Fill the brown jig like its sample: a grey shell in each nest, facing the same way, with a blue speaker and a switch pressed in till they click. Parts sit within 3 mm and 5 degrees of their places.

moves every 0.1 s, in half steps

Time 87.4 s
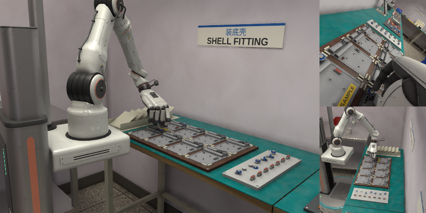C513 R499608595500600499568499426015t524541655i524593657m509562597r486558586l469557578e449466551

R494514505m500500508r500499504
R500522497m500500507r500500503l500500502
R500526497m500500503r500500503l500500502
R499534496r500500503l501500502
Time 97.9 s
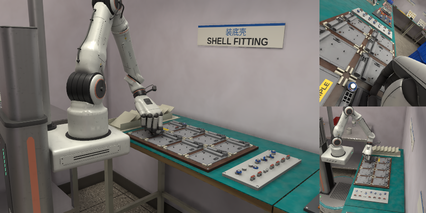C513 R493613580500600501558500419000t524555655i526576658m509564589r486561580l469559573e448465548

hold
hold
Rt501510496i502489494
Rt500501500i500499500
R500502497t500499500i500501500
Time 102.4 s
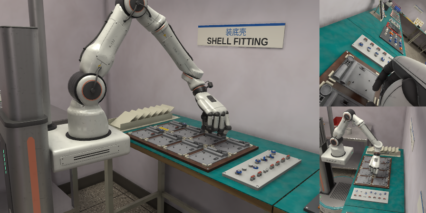C513 R565603550499600500564501423015t524541655i524593656m509562605r486557594l470555584e473468534

R603498452500498497500
R601498453500498497500
R600500455499498496500
R601500453499496496500
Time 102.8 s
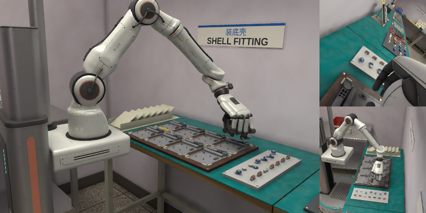C513 R584602541498600500565501424015t524541655i524593656m509562605r486557594l470555584e484474532

R600498455
R601498453
R598500456499498496500
R592508458499496496500
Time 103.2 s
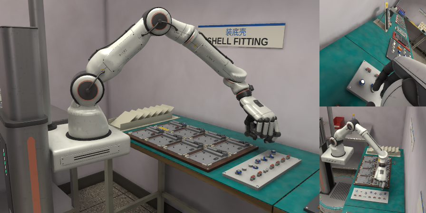C513 R609603531499600500567501426015t524541655i524593656m509562605r486557594l470555584e496484529

R577518465
R548530479
R519532492
R504522499
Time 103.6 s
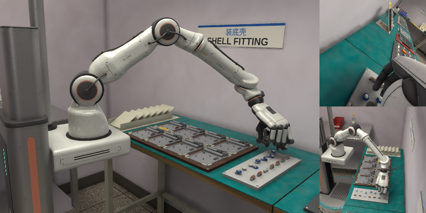C513 R618609527499600500567500426015t524541655i524593656m509562605r486557594l470555584e504493527

R500506500
hold
hold
hold
hold
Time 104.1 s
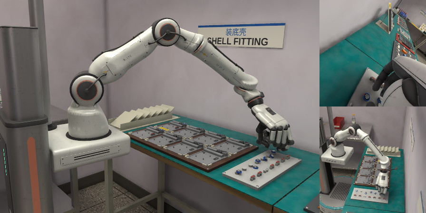C513 R618609527500600500567500426015t524541655i524593656m509562605r486557594l470555584e504493527

R505506503t501505500i501495500
R511514507501498502500
R511518507
R505514503500500500500t500502500i500495500
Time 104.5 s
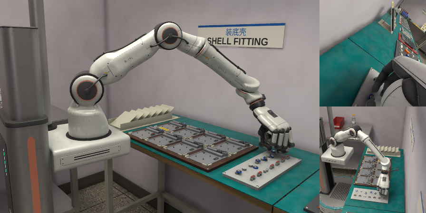C513 R620612528499600500568501427008t525545655i525588656m509562605r486557594l470555584e506496528

Ri500495500
Rt499502500i500495500
Rt500503500i501495500
Rt500504500i501495500
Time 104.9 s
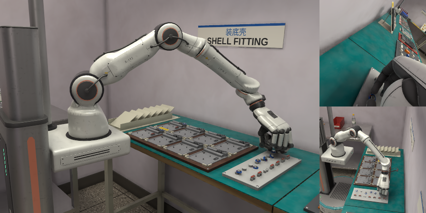C513 R620613528500600500568500427003t524547655i526582657m509561605r486557594l470555584e507497528

Rt500504500i500495500
Rt500502498i500498498
Rt501505496i501495496m500500496r500501497l500501497
Rt502509495i502492495m500499495r500500496l501500496
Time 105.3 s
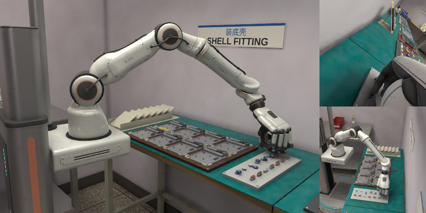C513 R620613528500600500568500427003t524547655i526582656m509562603r486558592l470556583e507497528

R500496500t501509496r500500496l501501496
R498484501t501510496i501491496m500500495r500500496l501501496
R495468504i501491496m500500495r500500496
R481452515r500501496l500501497
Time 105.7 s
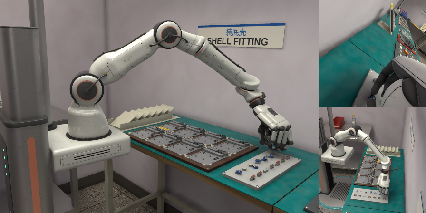C513 R620609529500600500568500427003t524547655i526582657m509561597r486557587l470557578e506495528

R467448532m500500496r500501496l500501497
R447466556m500500496r500501496l500501497
R431486574
R424498580m500501497r499501496l500501497
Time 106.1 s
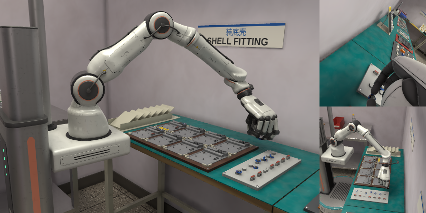C513 R608603542500600500568500427003t524547655i526582657m509561592r486558583l470558575e498487532

R420498583
R422498582
R423500583m500502498r500502499
R423500583
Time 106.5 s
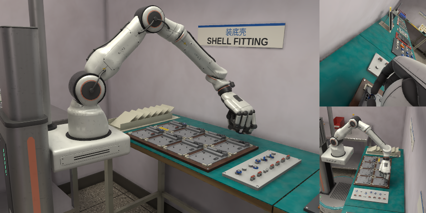C513 R591603559501600500568499426004t524547655i526582657m509563590r486560580l469559573e489481539

R422500582
R420498583501500502500
R420500583
R420500583
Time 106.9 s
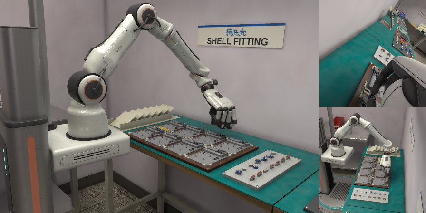C513 R576603575501600500568499426004t524547655i526582657m509564589r486560580l469559573e482478546

R423500583
R425502582
R431508574
R449524552
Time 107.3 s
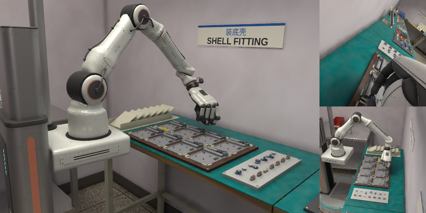C513 R559604593501600499568499426004t524547655i526582657m509564589r486560580l469559573e475478553

R470540530
R489538512
R498522501
R500506497
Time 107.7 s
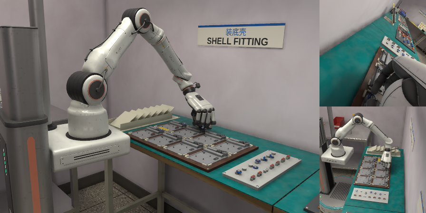C513 R556611596500600500568500426004t524547655i526582657m509564589r486560580l469559573e476481557

hold
hold
Rt500507497i501493496
Rt500502499i500498499
R499496498t500499500i500501500
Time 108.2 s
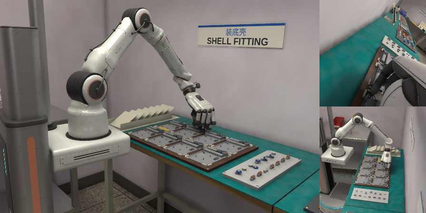C513 R556611596500600500568500426004t524547655i526582657m509564589r486560580l469559573e476481557

R499494498t500498500
R494486502t500497500i499503500
R488480507t500496500i499505500m500499502r500499501l500499501
R478486518t500492500i499510499m500499508r500499502l500499502
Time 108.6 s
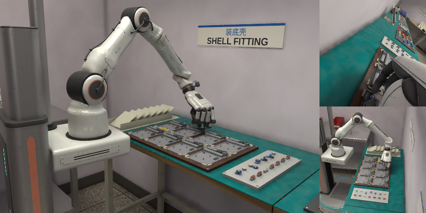C513 R555608597500600500568500426009t524544655i525586657m509564590r486560580l469559573e475480557

R471496524t500495500i499510499r500498509l501497508
R477506519m499500509r500500507l501497506
R491514508i500499498m499500508r500499504l501497505
R497524503t500501500i501494497m500499507r500500503l501499504
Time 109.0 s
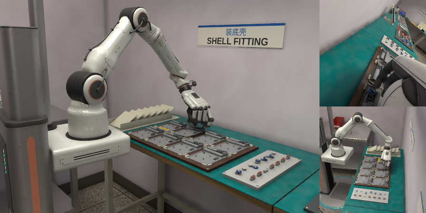C513 R552609600500600500568500426022t524539655i523602658m509563601r486559588l470555580e474481558

R497528503i501491497l501500502
R497532503i502489497m500500502r499500503l501500503
R494536502t500499500i500499499r500499504l500501503
R496512495t502500502i500502500m500500499r500499502l500501501
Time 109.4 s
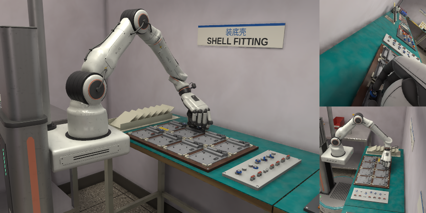C513 R551612601500600501568500427013t523544650i525593654m509562605r486558591l470555583e474482560

R495488494t502500503i500502501m500500496r500500498l500501498
R492472491i500499501r500500496l501500496
R487466487t500502500i500497500m500500495r500500496l501501496
R490476490t500503499i500496499m500500496r500500496l501501496
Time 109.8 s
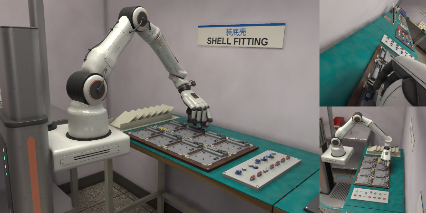C513 R550608599500600500568500426013t525544653i524595655m509562600r486557589l470556580e472479557

R496490495t500496501i500500501m500500505r500500505l500500504
Rt500497501i500500501l500499505
Rt500495502i500500502r500500503l500499502
Rr500500502l500500502
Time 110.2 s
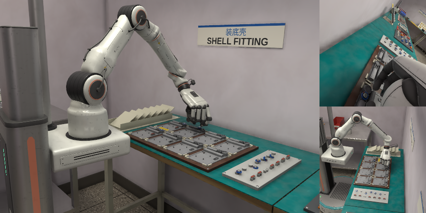C513 R550607599500600500568500426015t524541654i524593656m509562605r486557592l470556583e472478557

hold
hold
R499498496
hold
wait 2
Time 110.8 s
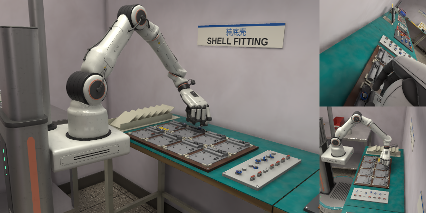C513 R550607598500600500568500426016t524540655i525593657m509562605r486557594l470556585e472478557

R500498500500494500500
R500498500500488500500
R502498499500478500500
R503498497500472500500
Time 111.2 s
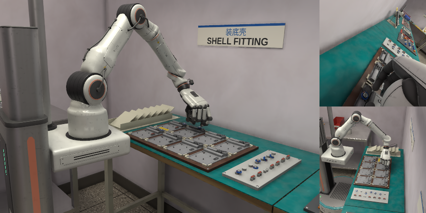C513 R550607599500600500574500433016t524540655i525593657m509562605r486557594l470556585e471477555

R503498497500468500500
R503498497502466499500
R503498497502464499500
R503498497502466499500
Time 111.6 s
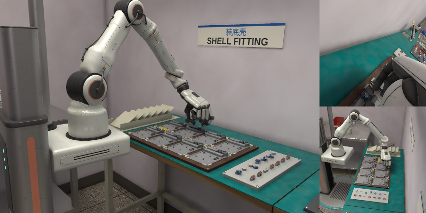C513 R551607599500600500589500454016t524540655i525593657m509562605r486557594l470556585e469473551

R503498497500466500500
R503498497500464500500
R503498497502464499500
R503498497502466499500
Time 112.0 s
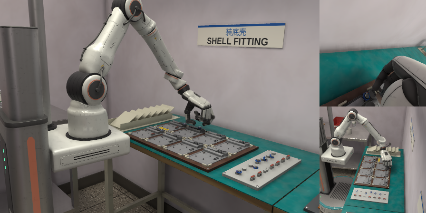C513 R552607599500600499598500480016t524540655i525593657m509562605r486557594l470556585e468470547

R503498497500468500500
R503496497500472500500
R500498497502478499500
R500498497502486499500
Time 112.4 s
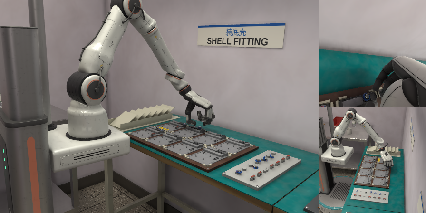C513 R552607599500600499600500501016t524540655i525593657m509562605r486557594l470556585e467468543

hold
R500496500501498502500
R499498498
R499498498502500499500
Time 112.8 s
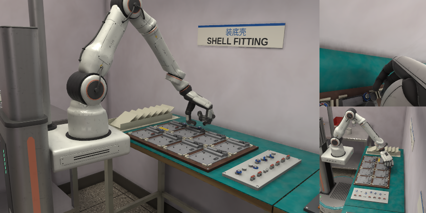C513 R552607599499600500600501505016t524540655i525593657m509562605r486557594l470556585e467468542

R499498498
hold
R500500500t500504500i500497500
R504508505t500506500i500495500
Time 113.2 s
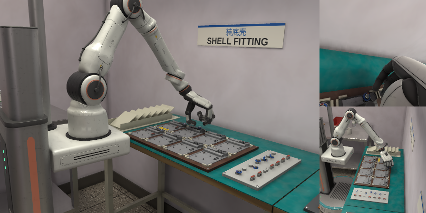C513 R552607599500600500600500504015t525541655i525593657m509562605r486557594l470556585e467468542

R508518509
R506518508i501495500
R501514504i501495500
R500506503t500502500i501495500
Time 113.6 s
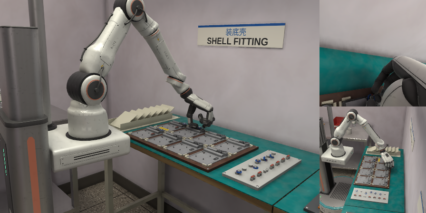C513 R554611601500600500600500504007t525546655i525587657m509562605r486557594l470556585e470471545

Rt500502500i500495500
Rt500503500i500495500
Rt500503500i500495500
Rt500501499i500498498
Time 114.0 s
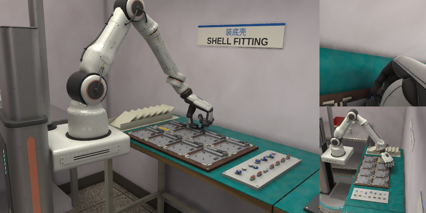C513 R554611601500600500600500504003t524547655i525582658m509562605r486557594l470556585e470471545

Rt501503498i501496497m500500497r500500497l501500497
Rm500500496r500500496l501500496
Rt501505498i501495498m500500495r500500496
R499496498t500506498i501494498m500500495r500500496l500500497
